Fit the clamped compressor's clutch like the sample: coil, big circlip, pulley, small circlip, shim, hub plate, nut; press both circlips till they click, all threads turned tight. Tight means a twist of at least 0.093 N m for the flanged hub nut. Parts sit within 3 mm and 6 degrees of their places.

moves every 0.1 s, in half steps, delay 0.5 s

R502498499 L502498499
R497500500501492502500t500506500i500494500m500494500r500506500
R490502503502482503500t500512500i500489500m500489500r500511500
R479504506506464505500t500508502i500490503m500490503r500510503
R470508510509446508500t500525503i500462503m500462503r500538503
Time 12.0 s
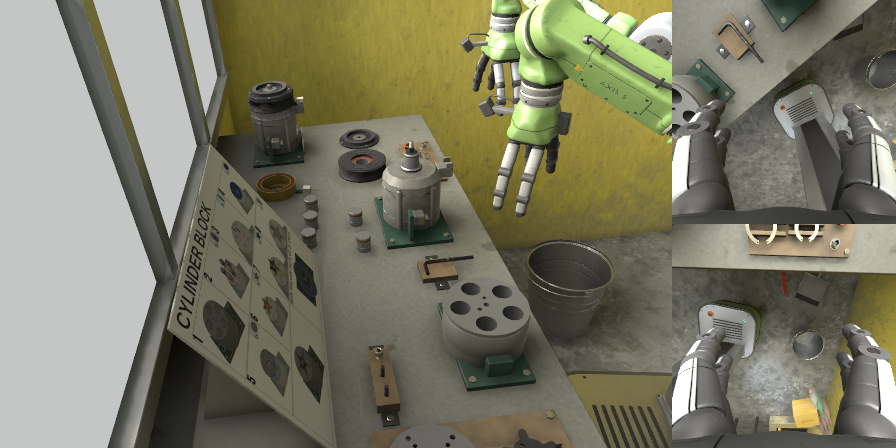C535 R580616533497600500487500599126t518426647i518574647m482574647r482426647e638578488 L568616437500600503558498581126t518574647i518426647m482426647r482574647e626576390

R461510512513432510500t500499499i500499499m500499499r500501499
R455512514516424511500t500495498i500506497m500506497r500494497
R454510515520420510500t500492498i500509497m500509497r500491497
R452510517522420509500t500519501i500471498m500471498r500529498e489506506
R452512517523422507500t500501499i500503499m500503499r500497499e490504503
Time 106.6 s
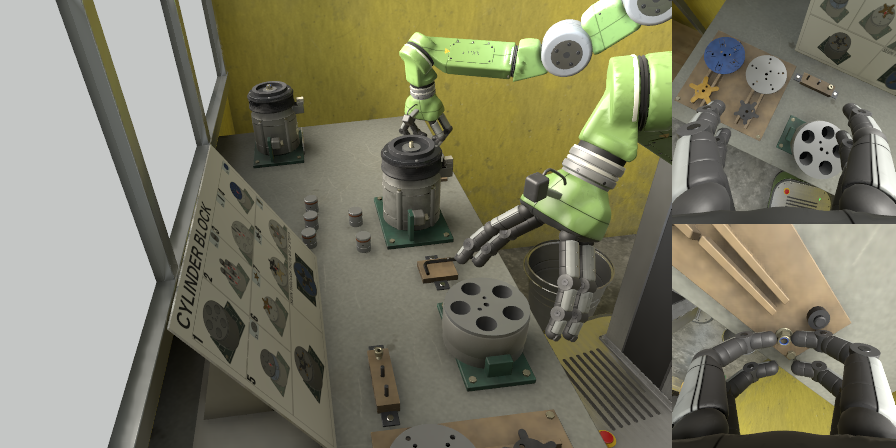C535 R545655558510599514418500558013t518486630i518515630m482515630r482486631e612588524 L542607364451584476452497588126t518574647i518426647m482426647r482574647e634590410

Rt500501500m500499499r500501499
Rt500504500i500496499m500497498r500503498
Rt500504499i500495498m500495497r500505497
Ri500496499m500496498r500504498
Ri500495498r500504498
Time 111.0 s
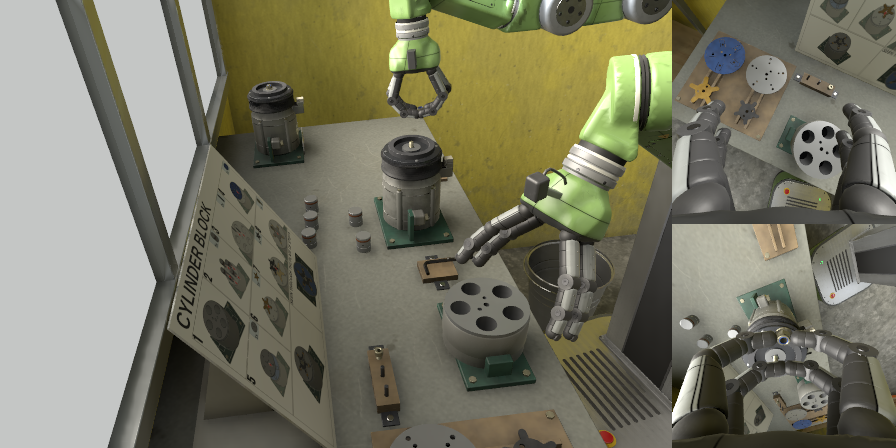C535 R530604485508599488599491486012t519486631i518515631m482507630r482495630e598562510 L542607364451584476452497588126t518574647i518426647m482426647r482574647e633592410

R500516494
hold
R502500501501500502500
hold
hold
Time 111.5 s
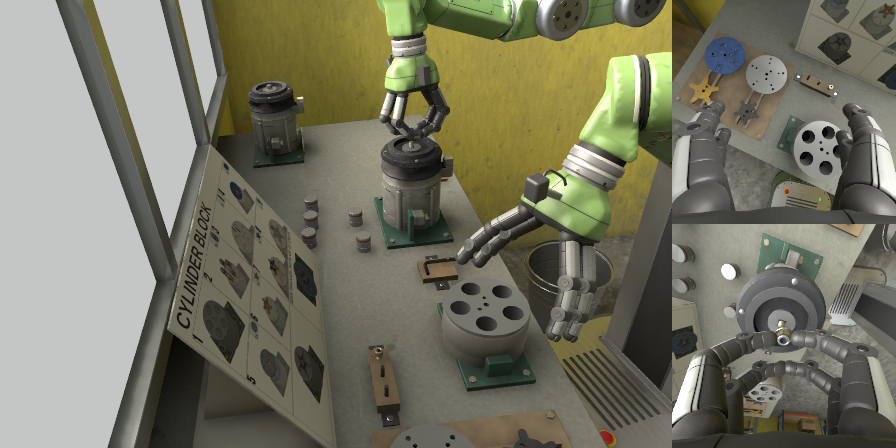C535 R527608471508599485592499540012t519486631i518515631m482507630r482495630e594563505 L542607364451584476452497588126t518574647i518426647m482426647r482574647e633592410

hold
hold
hold
hold
R501500504
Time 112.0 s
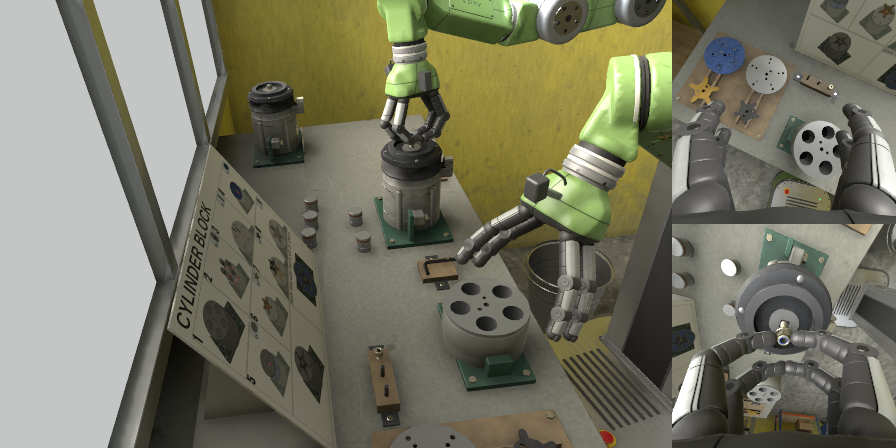C535 R527609471507599484591500541012t519486631i518515631m482507630r482495630e594565505 L542607364451584476452497588126t518574647i518426647m482426647r482574647e633592410

hold
R501500504
R501500504
hold
R502500501
R502502501
hold
R502502501
R502502499
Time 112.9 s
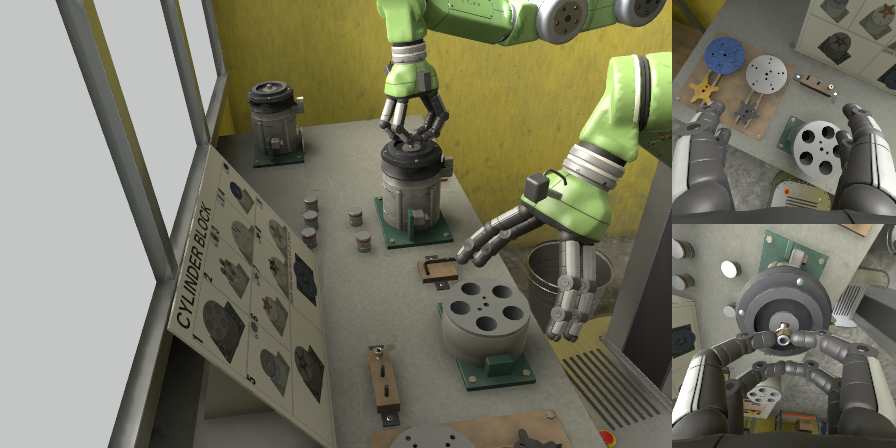C535 R527610471507599484591500541012t519486631i518515631m482507630r482495630e594565505 L542607364451584476452497588126t518574647i518426647m482426647r482574647e633592410

R502504499
R502502501
R502502501
R502502501
R502502501
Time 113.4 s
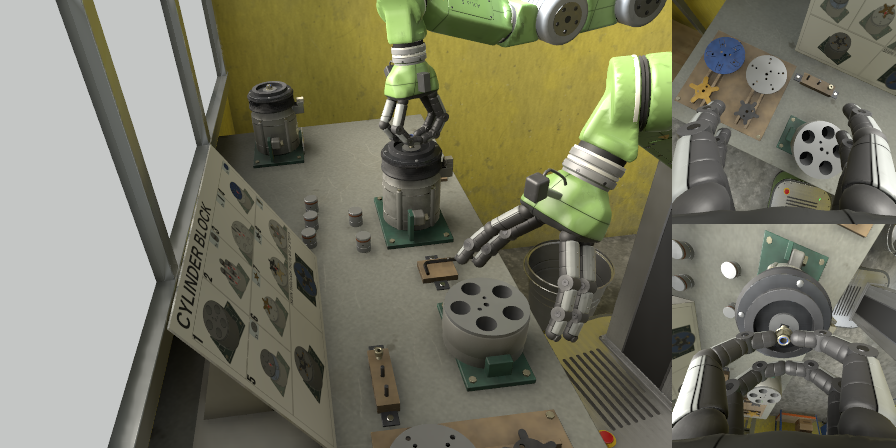C535 R527610471507599484591500541012t519486631i518515631m482507630r482495630e594565505 L542607364451584476452497588126t518574647i518426647m482426647r482574647e633592410

hold
hold
hold
R502502501t500509494i501486492m500488492r500512492
R502504499i501487493m500489493r500511493
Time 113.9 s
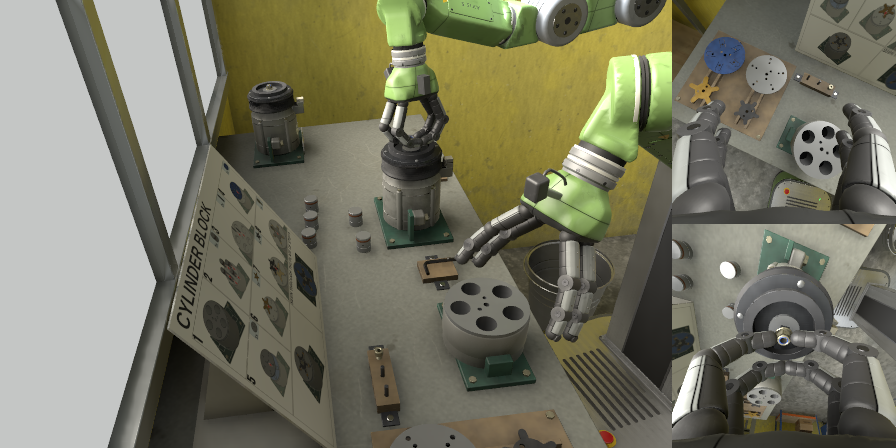C535 R527611471507599484591500541012t519486631i518515631m482507630r482495630e594566505 L542607364451584476452497588126t518574647i518426647m482426647r482574647e633592410

R502504499t500508495i501488494m500490494r500510494
R500502500500502500500i501489494r500509494
R498500501500516500500t500507496i501489494m500491495e500498500
R496500499500536500500i501489494r500509495
R492500500500566500500i501489494
R488500501500594500500i501489494
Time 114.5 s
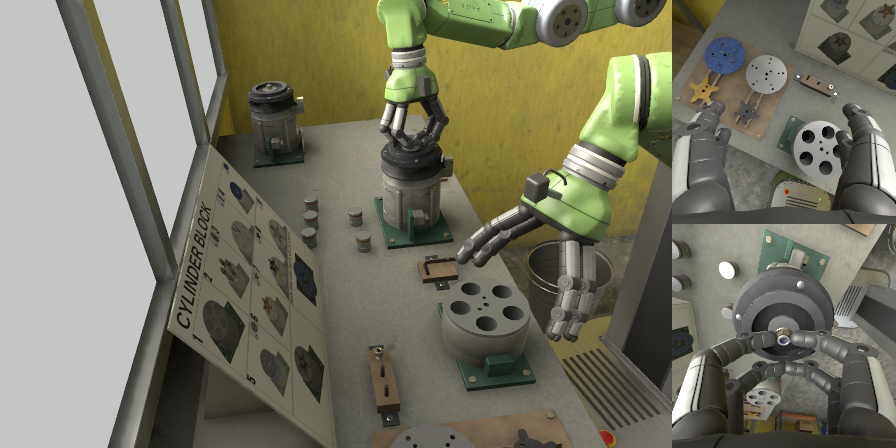C535 R527612471507598484591500541012t519486631i518515631m482507630r482495630e594566505 L542607364451584476452497588126t518574647i518426647m482426647r482574647e633592410

R488500503500608500500
R487500506500612500500t499506496i501490494r500508495
R490500509500612500500i501490494m500492495
R492500510501612502500i501490495
R493500512501612502500t500507496i501488494m500490494r500509494
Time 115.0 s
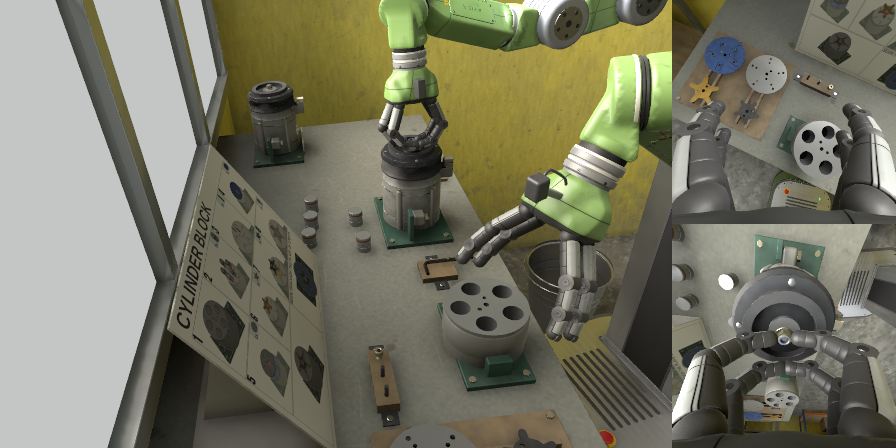C535 R526613471503599483599500516012t519487631i518515631m482507630r482495630e595568505 L542607364451584476452497588126t518574647i518426647m482426647r482574647e634591410

R495500514498612501500i501488494r500510494
R500500515498612501500t501508495i501487493m500489493r500511493
R502500516500612500500i501487493
R506500515500612500500i501488493r500510493
R510500514500612500500
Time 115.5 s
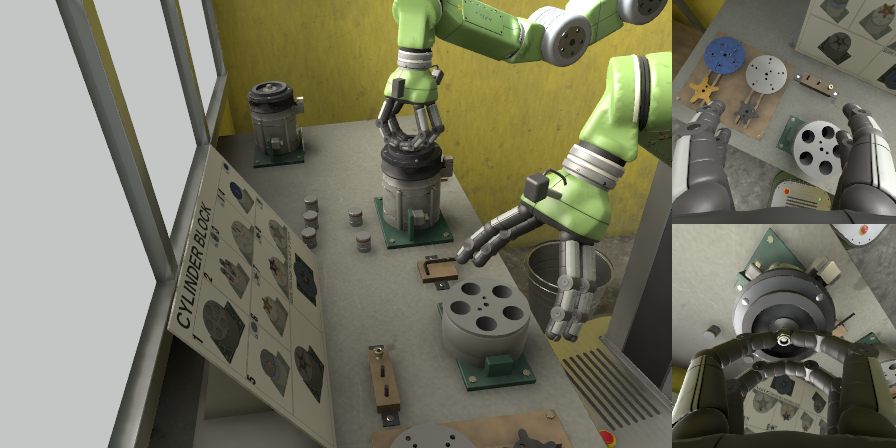C535 R522613473487599489567501426012t518486631i518515631m482507630r482495630e598577505 L542607364451584476452497588126t518574647i518426647m482426647r482574647e634591410

R511500511498612501500
R515500508498612501500
R516500506500612500500
R518500503500612500500
R518500499500612500500i501487493r500511493
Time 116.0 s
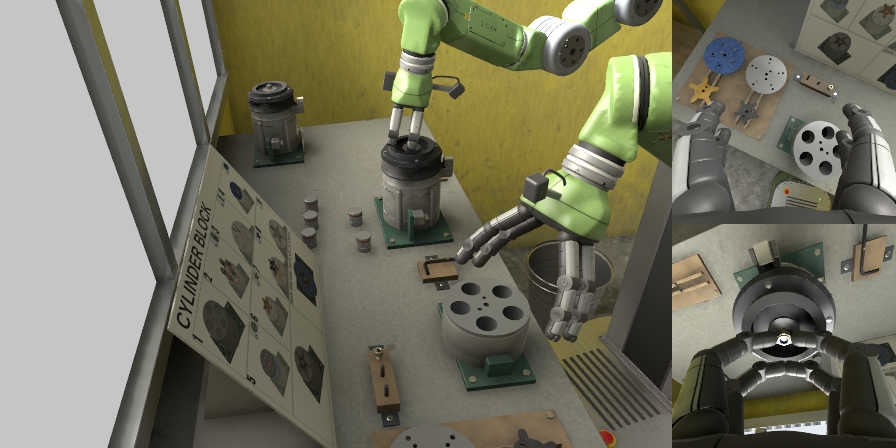C535 R521613477483598505473500404012t519486631i518515631m482507630r482495630e597580502 L542607364451584476452497588126t518574647i518426647m482426647r482574647e634591410

R518500497500612500500i501486493
R517500495498612499500t500509495i501486492
R515500494498604501500i501486493m500488493
R511498495500568500500
hold
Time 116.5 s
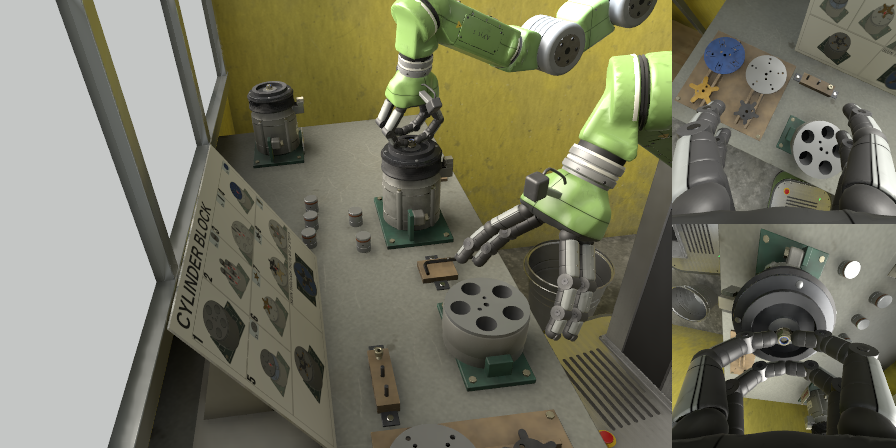C535 R524613480495598517404500472012t519486631i518515631m482507630r482495630e593578500 L542607365451584476452497588126t518574647i518426647m482426647r482574647e634591410

Rt499508495i501487492m500489493
Rt499507496i501488493m500489494r500510494
Rt500505497i501491495m500492496r500508496
R502498501500490500500t500502499i500497499m500497499r500503499
R499496504500474500500t500499500i500501500m500501500r500499500
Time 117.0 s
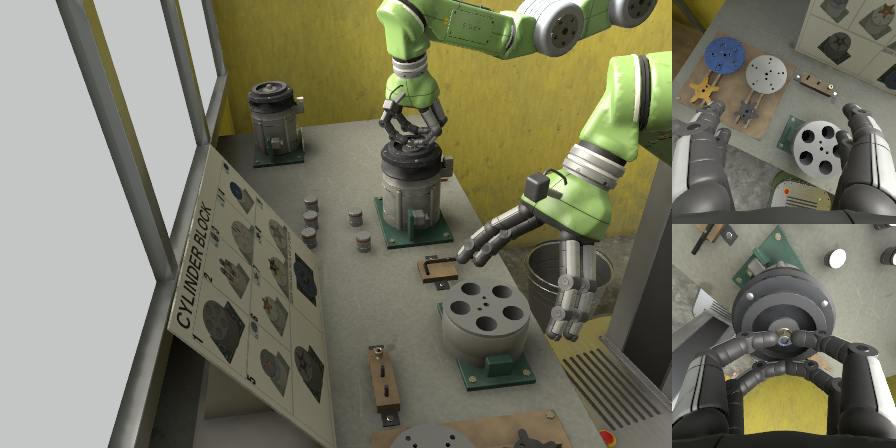C535 R528613479509598515418499557012t519487631i518515631m482507630r482495630e591569500 L542607364451584476452497588126t518574647i518426647m482426647r482574647e634591410

R493496506500438500500t500498500
R489496507500402500500t500497500i500503500m500502499r500498499
R486498504500384500500t501496500i500504500m500505499r500495499
R484498502500382500500t500497500i500504500m500508500r500489500
R485500498500382500500t500499500i500501499
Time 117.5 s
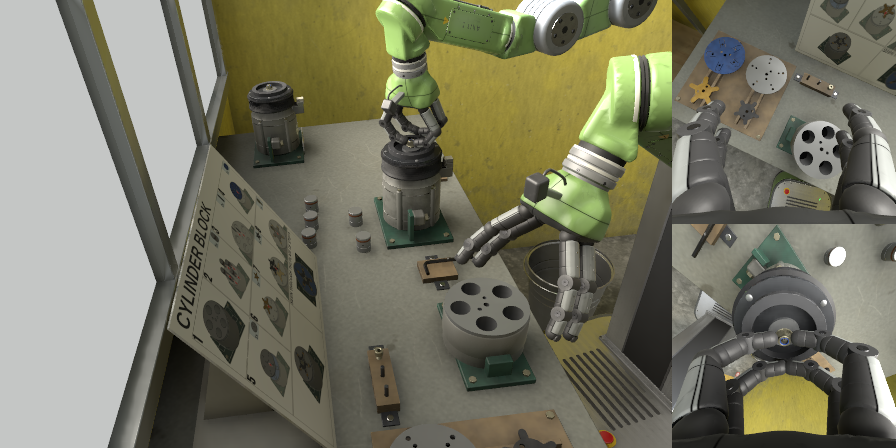C535 R528613479509598515416500555012t518487631i518515631m482507631r482495631e591568500 L542607364451584476452497588126t518574647i518426647m482426647r482574647e634591410

R488500493500380500500i500499499
R489498489500380500500m500502500
R491498488500382500500
R494498487500382500500i500499500
R498500486500382500500
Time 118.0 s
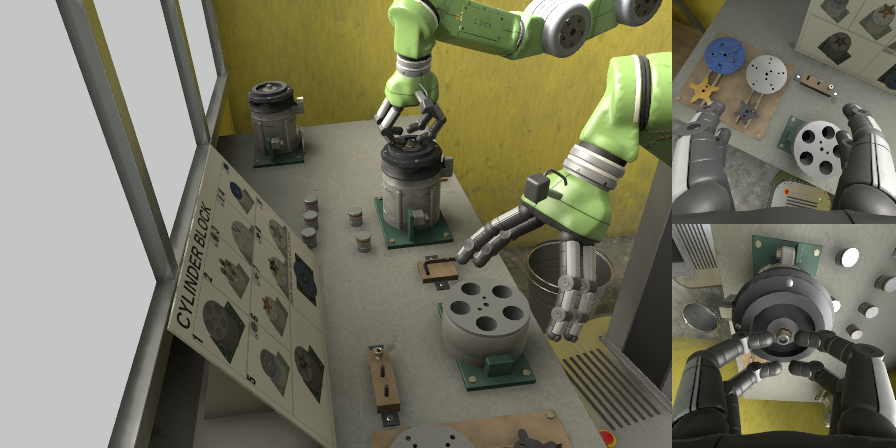C535 R523612480494598517405500468020t519482631i518519631m482514630r482487630e595570501 L542607364451584476452497588126t518574647i518426647m482426647r482574647e634591410

R502498483500380500500
R506498484500380500500
R509498487500380500500
R513500488500380500500
R516500489500382500500
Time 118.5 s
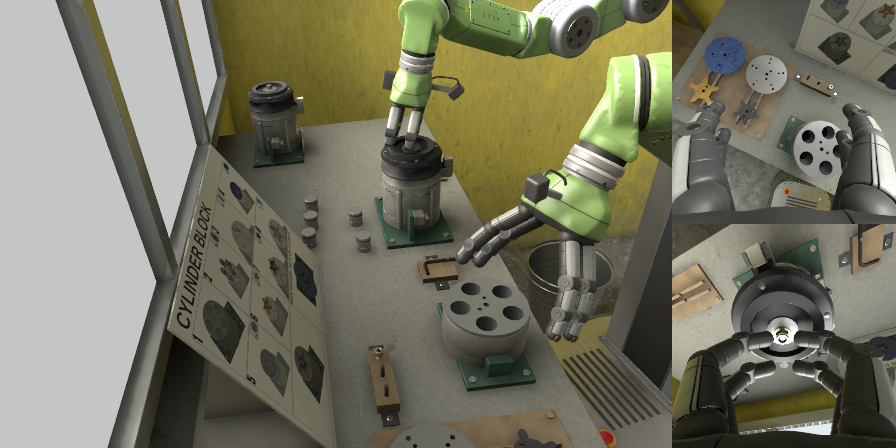C535 R520612476483598503484500401018t519483631i518517631m482517631r482483631e599571503 L542607364451584476452497588126t518574647i518426647m482426647r482574647e634591410

R516498491500382500500e484486500
R520498497500380500500
R519498501500380500500e478482496
R520500505500380500500
R519500507500380500500
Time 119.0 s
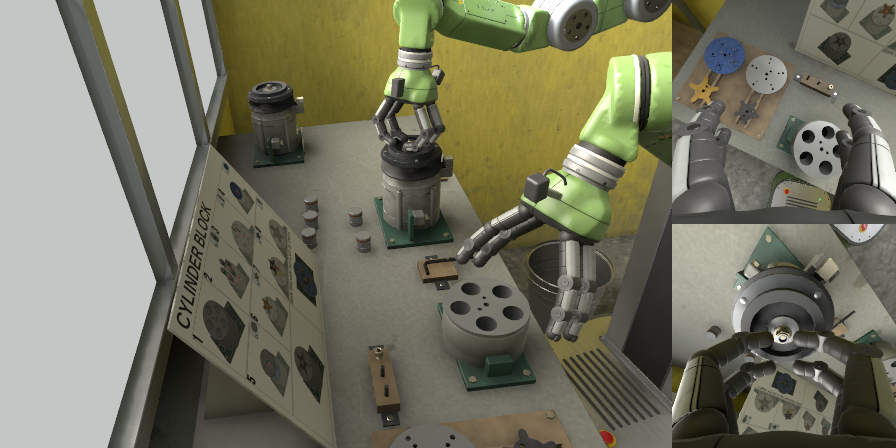C535 R522613472490599486580500440018t519483631i518517631m482517631r482483631e600569506 L542607364451584476452497588126t518574647i518426647m482426647r482574647e634591410

R517498510500380500500e479476491
R514496513500380500500
R511498516500380500500e482484488
R507498519500380500500e486490487
R505500517500380500500e491494488
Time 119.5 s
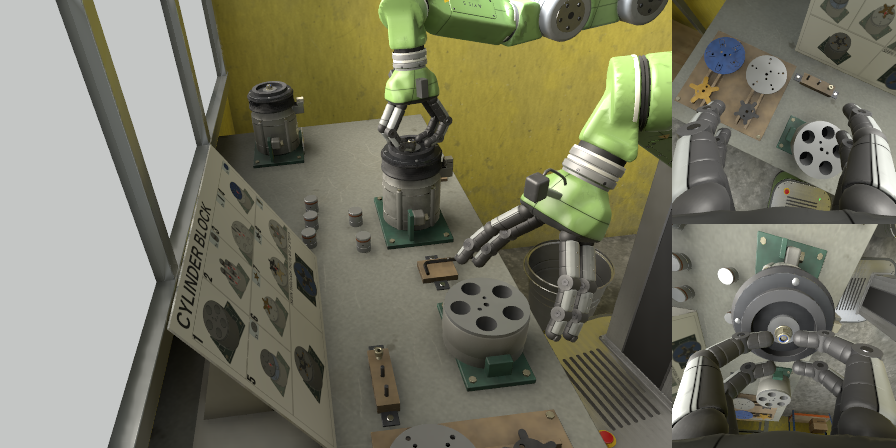C535 R527613471507599484591500542018t519483631i518517631m482517631r482483631e596564505 L542607364451584476452497588126t518574647i518426647m482426647r482574647e634591410

R501498518500380500500e495490489
R497500518500380500500
R494498516500388500500e502494493
R496498509500428500500
R499498504500472500500
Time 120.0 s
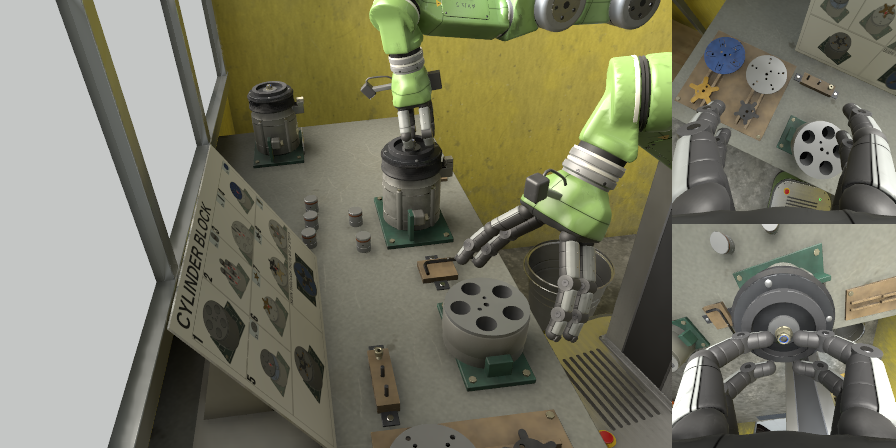C535 R530612475517599499506500600018t519483631i518517631m482517631r482483631e592558503 L542607364451584476452497588126t518574647i518426647m482426647r482574647e633592410

R501498502
hold
hold
hold
R502498501500502500500t500505500i500495500m500495500r500505500
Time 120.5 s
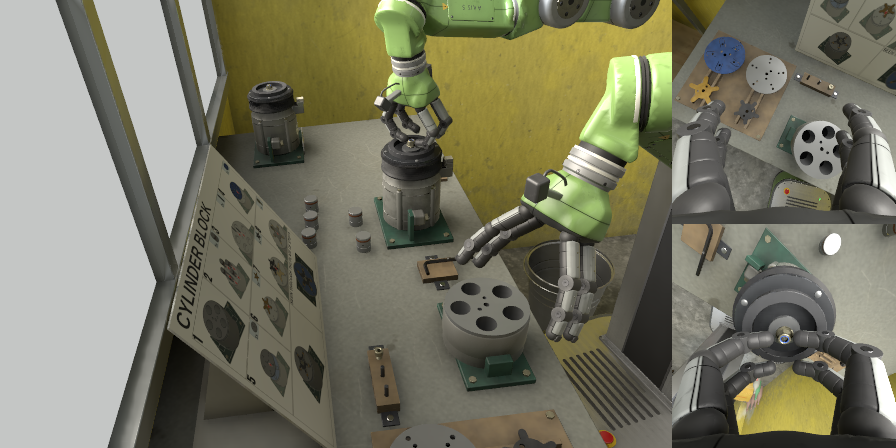C535 R529612479512599512428500570018t519483631i518517631m482517631r482483631e592557501 L542607364451584476452497588126t518574647i518426647m482426647r482574647e634592410

R502498501500504500500
R502500501500504500500t500505500i500495500m500495500r500505500
R502500501500504500500t500503500i500498500m500495500r500505500
R504500499500506500500t500498500i500501500m500495500r500505500
R504500499500506500500m500495500r500505500
R504500501500510500500m500495500r500505500
R504498499500518500500t500503499i500496498m500498498r500503498
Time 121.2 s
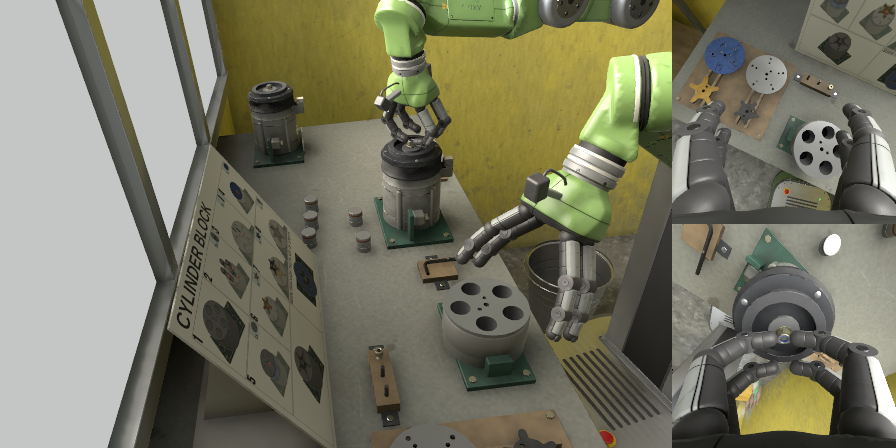C535 R528612479512598512429500570010t519487631i518514631m482513631r482487631e592556501 L542607364451584476452497588126t518574647i518426647m482426647r482574647e633592410

R505498496500532500500t500507497i500490495m500493495r500507495
R505498495500550500500t500510494i500486492m500489491r500511491
R508500490500576500500i500485492m500488492r500512492
R507500488501600502500t500509495i500484491m500488492r500512492e495518505
R504500484501612502500m500488493r500512493e500516508
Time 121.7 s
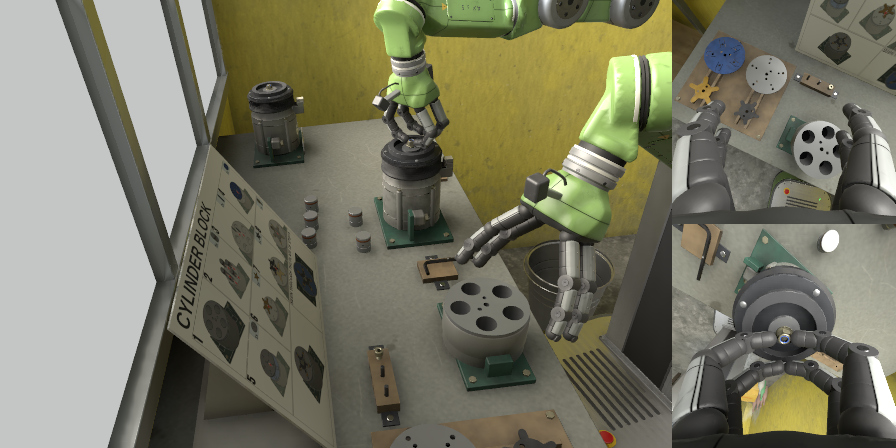C535 R529613479513598511434500575013t519485631i518514631m482507631r482493631e592557501 L542607364451584476452497588126t518574647i518426647m482426647r482574647e633592410

R502500485500616500500e503524510 Le501488502
R498500484498616501500e505526509
R494500485498616501500
R492500488500614500500
R489500491500614500500
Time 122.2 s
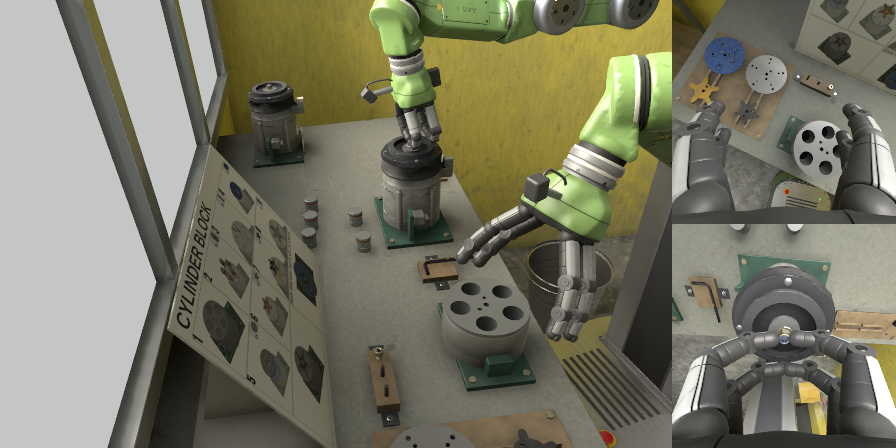C535 R530612476517599502493500600008t519488630i518513630m482505628r482494629e591560502 L542607364451584476452497588126t518574647i518426647m482426647r482574647e633592410

R488500493500614500500
R486500495498616501500
R487500499498616501500
R486500502500616500500
R487500506500616500500
